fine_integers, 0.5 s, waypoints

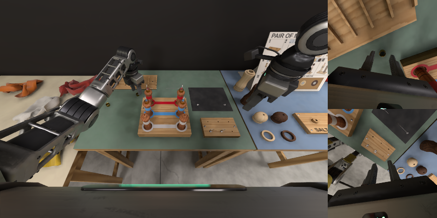R 341 -290 196, 0 0 -100, 77 -64 0, 30. L 558 156 37, 0 0 -100, -61 -80 0, 42. Base. Head 0 55. Camera 112 0 489, 57 0 -82, 0 -100 0
34097,-29003,19634,-28431,-13305,22,3000,55835,15626,3676,-29755,10028,-65,4176,0,0,0,5,9586

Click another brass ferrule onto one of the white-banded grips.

34095,-29009,19632,-28430,-13305,21,3000,55905,15582,1300,-29742,10026,-69,4176,26,-1,1,1,9583
